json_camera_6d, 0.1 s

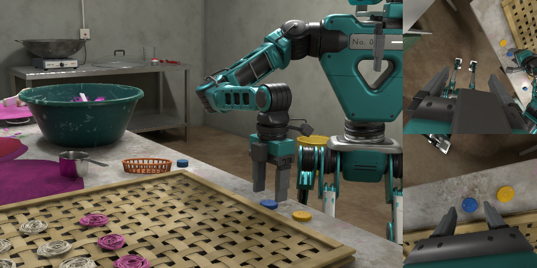R 151 126 1059, -1 97 24, 56 20 -81, 62. L 412 -138 969, -1 97 23, -98 -5 17, 94. Camera 405, 1 -97 -23
{"right": {"position": [0.151, 0.126, 1.059], "rotation": [0.830, -0.127, 0.543, 0.558, 0.199, -0.806], "gripper": 0.062}, "left": {"position": [0.412, -0.138, 0.969], "rotation": [-0.176, 0.229, -0.958, -0.984, -0.047, 0.169], "gripper": 0.094}}

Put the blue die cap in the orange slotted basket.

{"right": {"position": [0.151, 0.132, 1.061], "rotation": [0.829, -0.128, 0.544, 0.559, 0.198, -0.805], "gripper": 0.062}, "left": {"position": [0.412, -0.138, 0.969], "rotation": [-0.176, 0.229, -0.957, -0.984, -0.047, 0.169], "gripper": 0.094}}
